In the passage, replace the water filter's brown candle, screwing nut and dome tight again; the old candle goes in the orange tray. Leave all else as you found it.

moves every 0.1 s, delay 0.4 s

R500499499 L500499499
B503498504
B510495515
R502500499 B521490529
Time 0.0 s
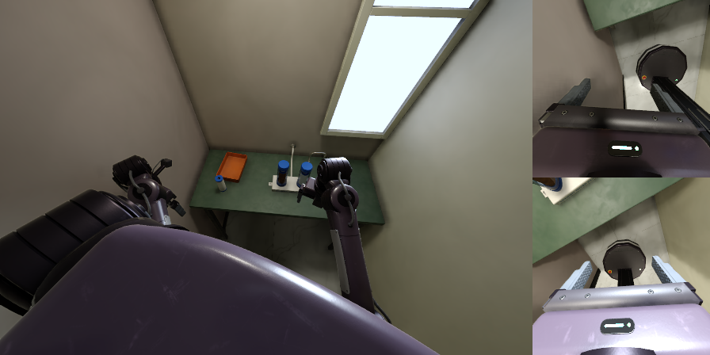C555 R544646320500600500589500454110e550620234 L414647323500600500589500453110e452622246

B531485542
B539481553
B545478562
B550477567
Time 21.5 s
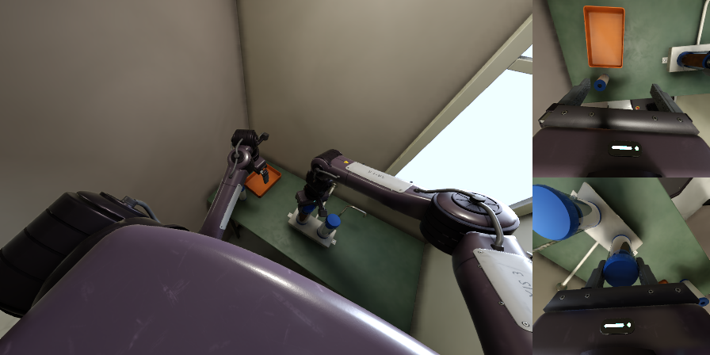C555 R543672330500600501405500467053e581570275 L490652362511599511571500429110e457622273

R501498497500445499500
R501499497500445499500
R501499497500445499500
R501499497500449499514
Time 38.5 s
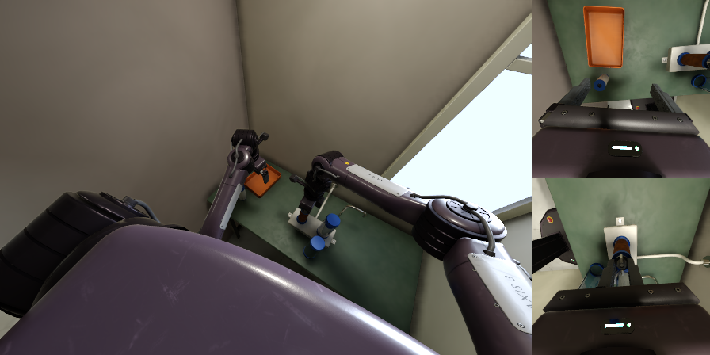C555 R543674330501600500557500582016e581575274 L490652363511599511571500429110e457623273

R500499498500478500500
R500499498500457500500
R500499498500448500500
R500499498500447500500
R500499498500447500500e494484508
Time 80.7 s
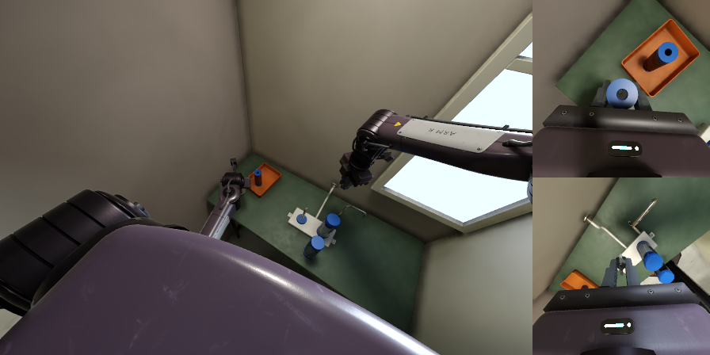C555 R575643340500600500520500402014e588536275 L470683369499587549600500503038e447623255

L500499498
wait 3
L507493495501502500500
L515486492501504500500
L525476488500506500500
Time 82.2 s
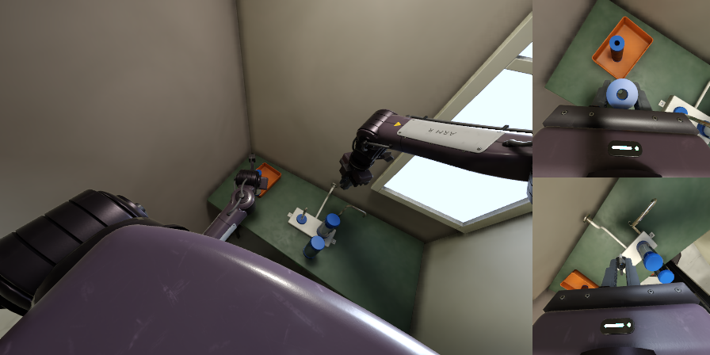C555 R574643340500600500520500402014e588536275 L493665358509587548598500482038e441622255

L555488474500514499500
L554491475500514499500
L551493476500513500500
L540495480500511500500
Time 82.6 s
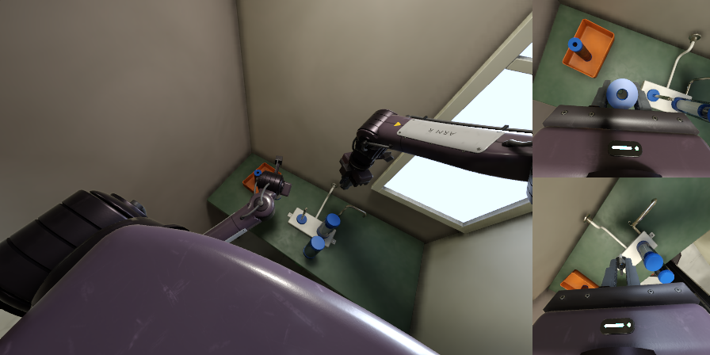C555 R574643340500600500520500402014e588536275 L516657347518587545592501462038e438622266

L528497485500508499500
L516498491500504499500
L507498495500502500500
L502498498
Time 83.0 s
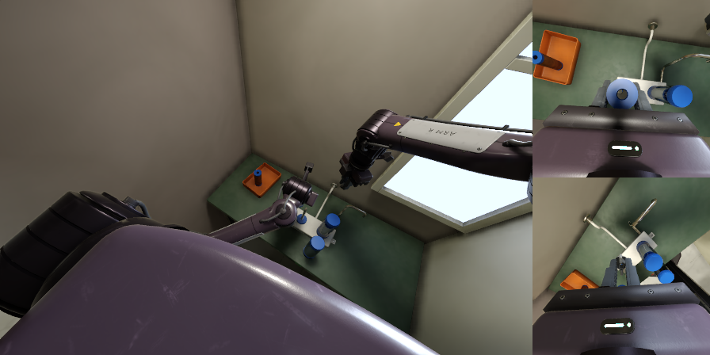C555 R574643340500600500520500402014e588536275 L538654336527587541583501444038e445622274

hold
hold
L499499498
L499500498
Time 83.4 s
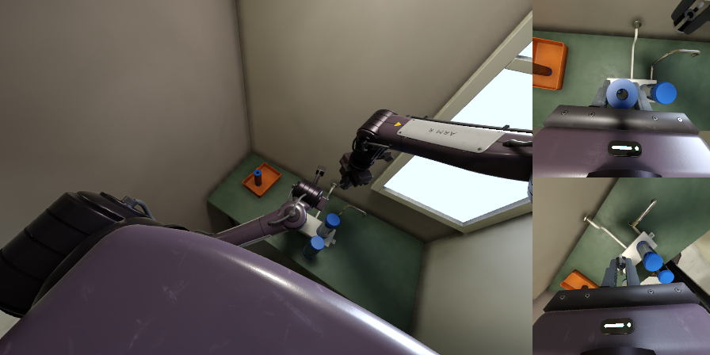C555 R574643340500600500520500402014e588536275 L545654333530587539579500439038e450622275

L499506499
L499512499
L499514499
L499516499
L499522499
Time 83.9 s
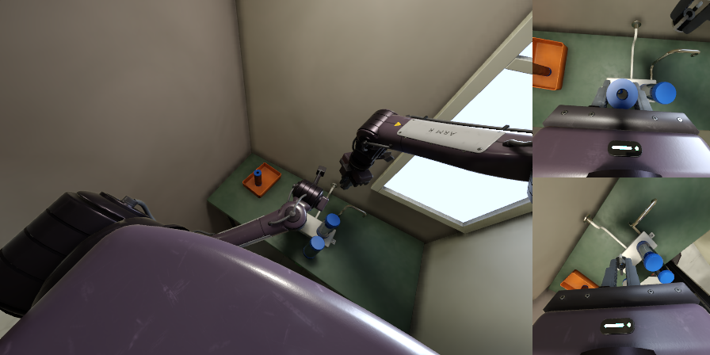C555 R574643340500600500520500402014e588536275 L545654333530587539579500439038e450622275

L499529499
L500538499
L500543498
L500539498
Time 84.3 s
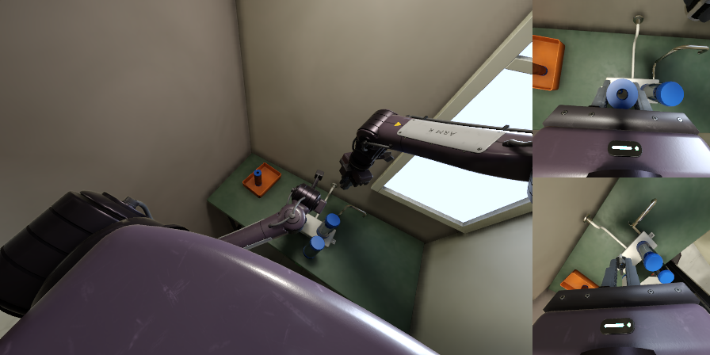C555 R574643340500600500520500402014e588536275 L545661333529587539579500439038e450623271

L500530498
L500519498
L500511498
L500504499
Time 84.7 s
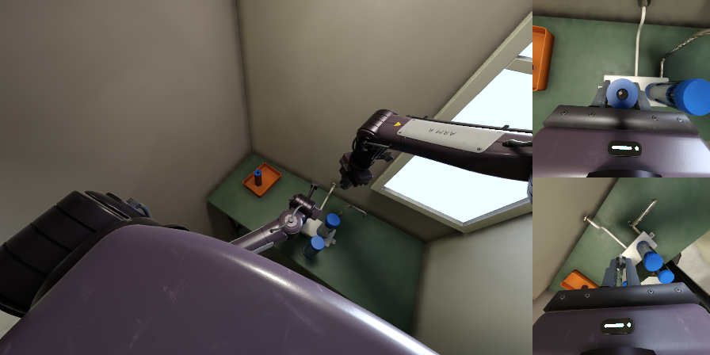C555 R574643340500600500520500402014e588536275 L545677333529587539579500439039e453623264

hold
hold
hold
L500501499500500500522
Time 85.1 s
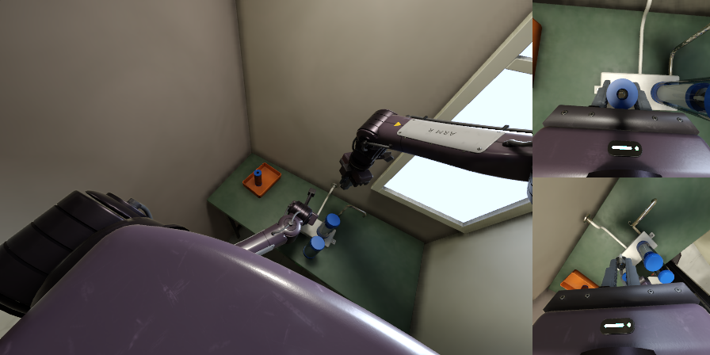C555 R574643340500600500520500402014e588536275 L545688333529587539580500439038e455623263

hold
hold
hold
hold
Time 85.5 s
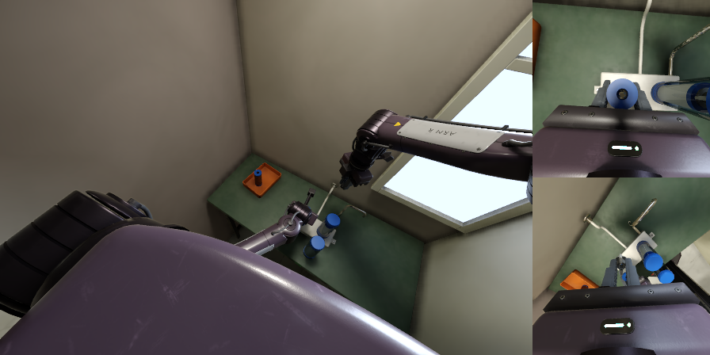C555 R575643340500600500520500402014e588536275 L545688333530587539579500439038e455623263

hold
hold
hold
L498495497
L496489495
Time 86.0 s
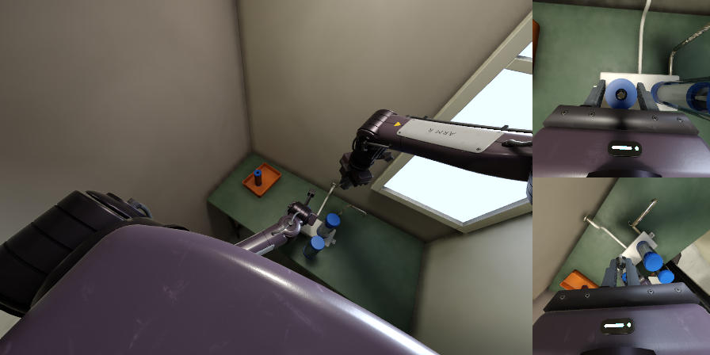C555 R574643340500600500520500402014e588536275 L545688333530587539579500439061e455623263

L493480491
L490469486
L484466483
L479469483500499500500
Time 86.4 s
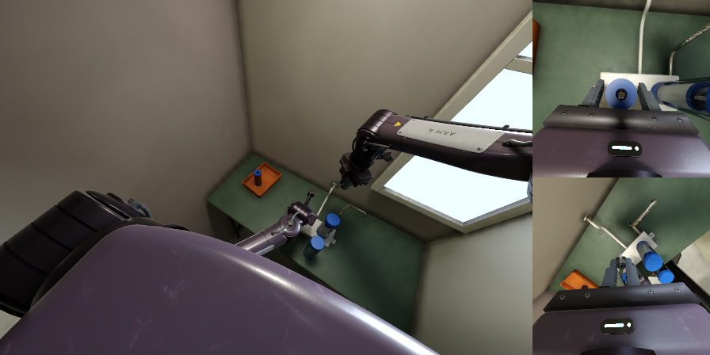C555 R574643340500600500520500402014e588536275 L545688333530587539579500439060e454623262

R495501497500499500500 L471478485500496500500
R487505495500496500500 L460489489500493500500
R475512492500492500500 L451497491500491500500
R462519488500487499500 L446499491500490500500
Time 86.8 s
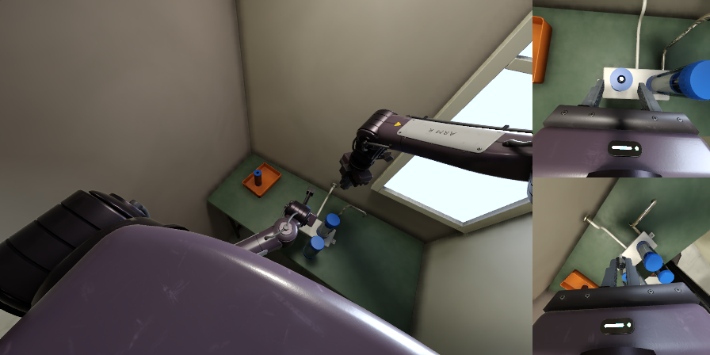C555 R574643340500600500520500402014e588536275 L541678329530587539579500439060e446623261

R453523484500484499500 L445500491500490500500
R450525482501483500500 L447500491500491501500e465483481
R456525484501485501500 L457500492501492501500e472484485
R467526488500488500500 L471500495501494500500e482488488
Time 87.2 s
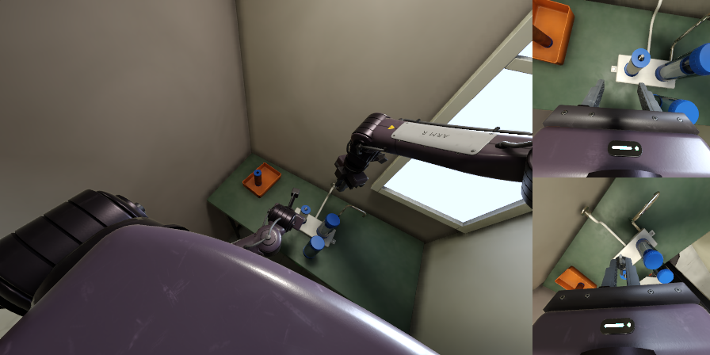C555 R569646339500600500526500404014e586537276 L523670323527587542585500447060e431621257

R480525493500492500500 L484500497500497500500
R491522496
R499515498
R501507498
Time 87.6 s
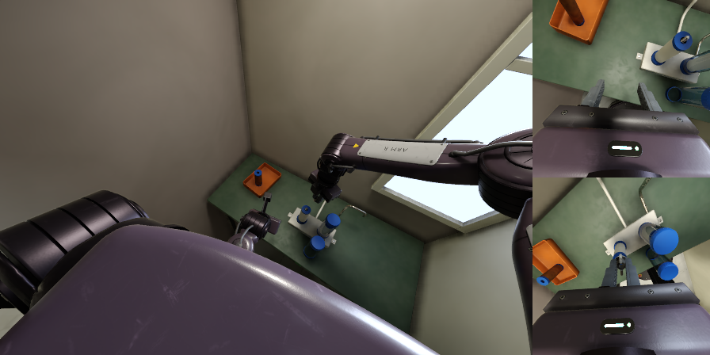C555 R549657332500600500549500413014e580542280 L502670320521587545591500459060e417614249

hold
R500499498
hold
R500500499
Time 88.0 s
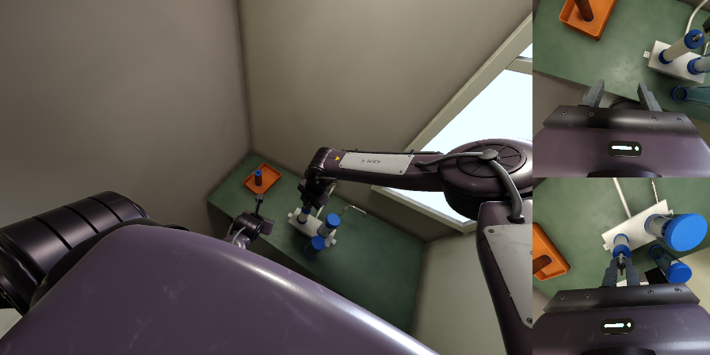C555 R543666331500600500555500417014e575548282 L498670319520587545592500461060e414611246

R501504499
R501507499
R501509498
R501510498
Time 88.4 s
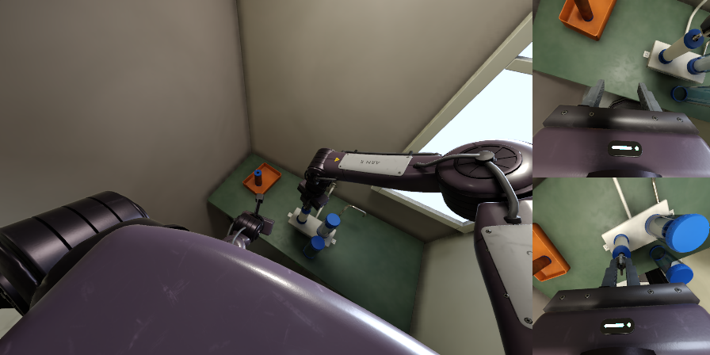C555 R543667331500600500555500416014e575549282 L497670319519587545592500461060e414611247

R500509499
R500505499500512500500
R500502498500533500500
R500501498500548500500
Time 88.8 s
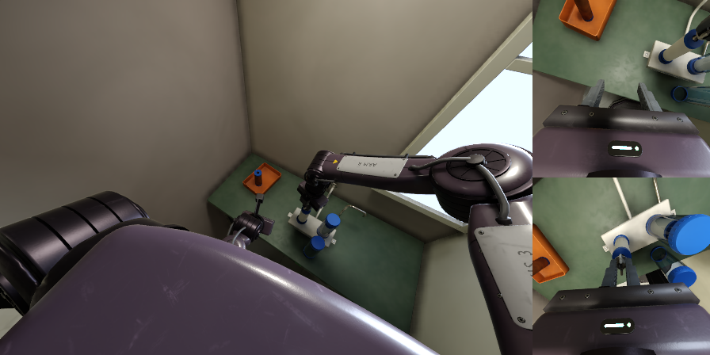C555 R543669331500600500555500416014e574551282 L497670319519587545592500461060e414611246

R500501498500554500500
R500501498500555500500
R500501498500554500500
R500501498500554500500
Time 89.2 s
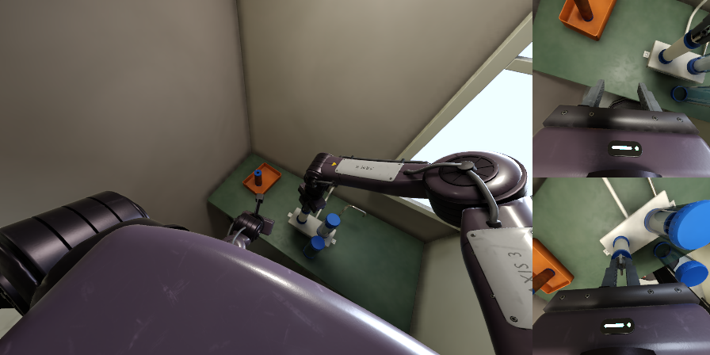C555 R543673331500600500534500406014e574555282 L497670319519587545592500461060e414611247

R500500498500554500500
R500500498501554500500
R500500498501554500500
R500500498500554500500
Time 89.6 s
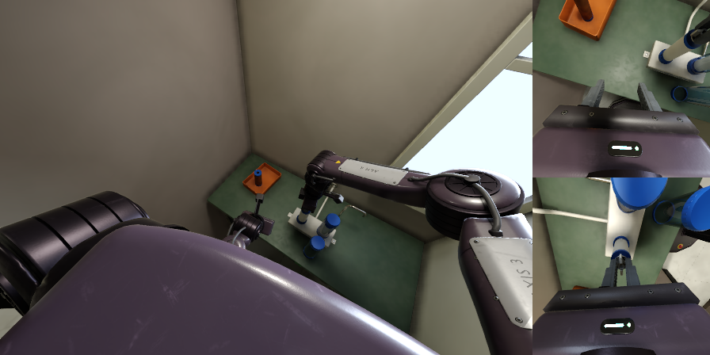C555 R543673331500600500455500411014e578562280 L497670319519587545592500461060e414611246

R500500498500555500500
R499500498501555500500
R499500498500554500500
R499500498500554500500
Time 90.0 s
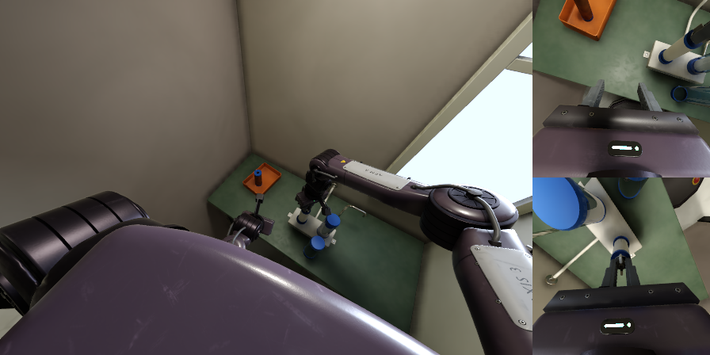C555 R543673331500600500404500472014e580569277 L497670319519587545592500461060e414611246

R499500498500554500500
R499500498500554500500
R499500498500554500500
R499500498500554500500
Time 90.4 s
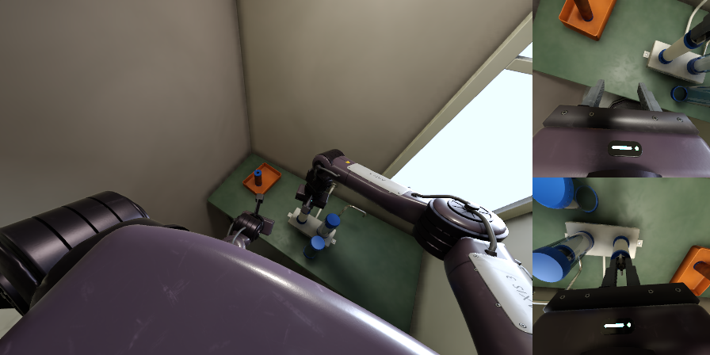C555 R543673331500600500409500542014e581576274 L497670319519587545592500461060e413611246

R499500498500554500500
R499500498500554500500
R499500498500554500500
R499500498500554500500
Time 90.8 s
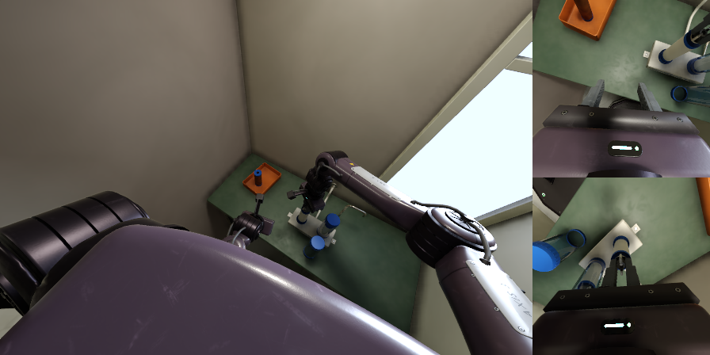C555 R543673331500600500479500598014e580581272 L497670319519587545592500461060e413611246

R499500498500554500500
R499500498500554500500
R499499498500554500500
R499499498500554500500
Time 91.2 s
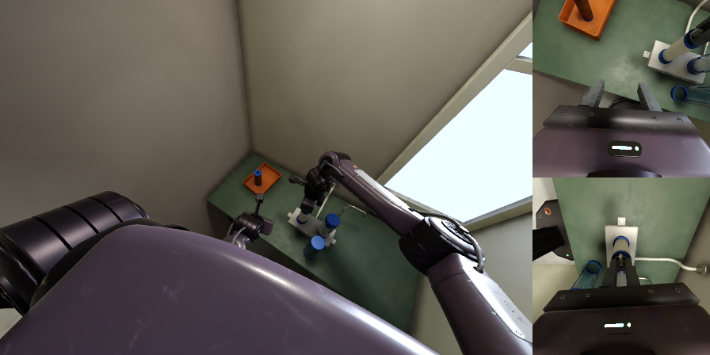C555 R543673331500600500557500582014e579587269 L497670319519587545592500461060e413611246

R499499498500554500500e495506498
R499499499500554500500
R500499498500554500500
R500499498500541500500
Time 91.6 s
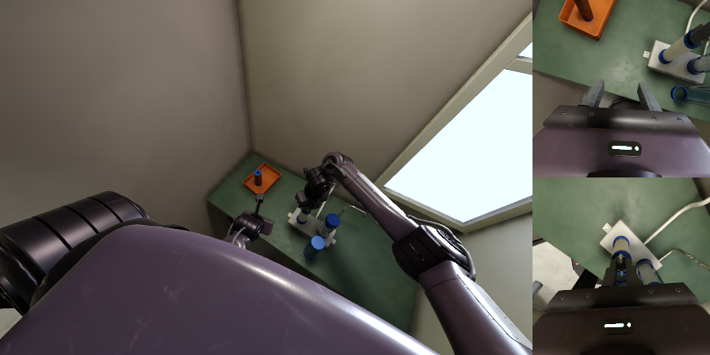C555 R543673331500600500599500515014e577591267 L497670319519587545592500461060e414611246

R500499498500519500500
R500499498500505500500
hold
hold
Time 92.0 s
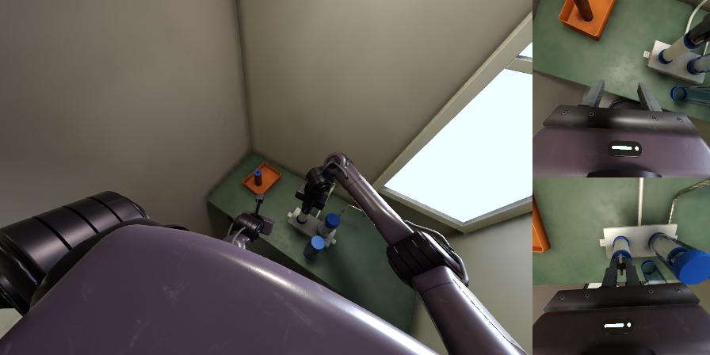C555 R543673331500600500578500437014e575595265 L497670319519587545592500461060e413611246

R500499498500499500534
hold
hold
hold
hold
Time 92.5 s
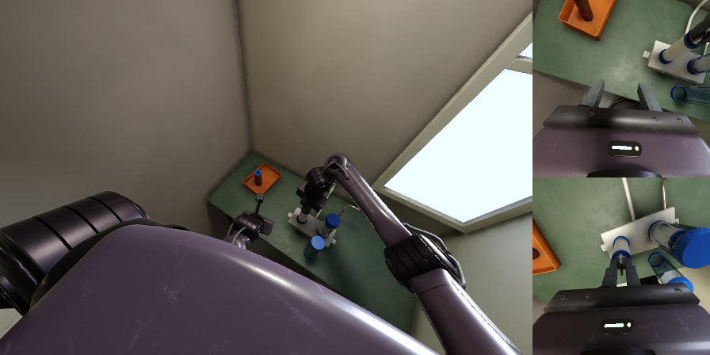C555 R543673331500600500566500425014e575596264 L497670319519587545592500461060e413611246

hold
R501499500500488500500
R500499499500466500500
R500499499500450500500
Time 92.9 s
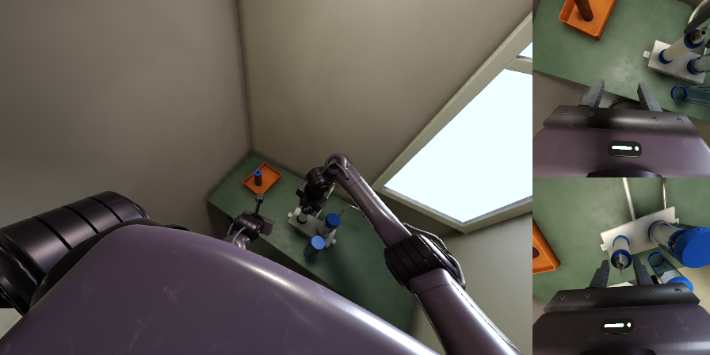C555 R543673331500600500566500425048e575596265 L497670319519587545592500461060e414611247

R501499499500446500500
R501499498500445500500
R500499498500445500500
R500499499500445500500
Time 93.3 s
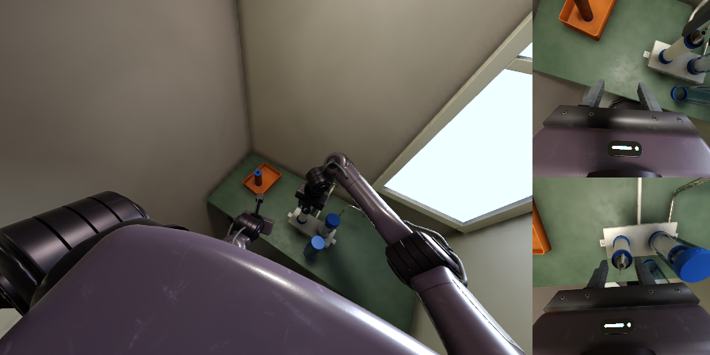C555 R543673331500600500588500452048e575594265 L497670319519587545592500461060e414611247

R500499499500446500500
R500499498500446501500
R500499498500445501500
R501499499500445500500e503486507
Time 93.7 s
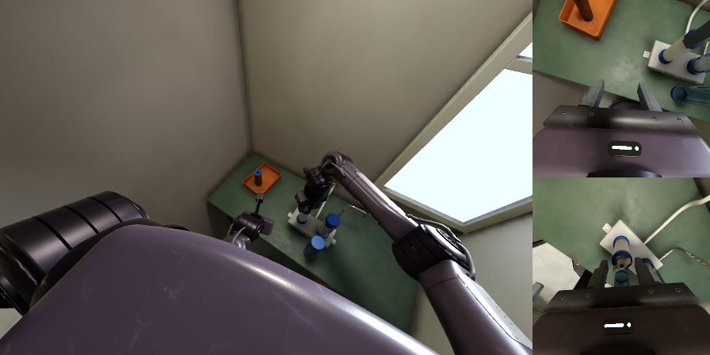C555 R543673331500600500594500533048e578590267 L497670319519587545592500461060e414611247

R501499499500445500500
R500499499500446500500
R500499498501446500500
R500498498501445500500
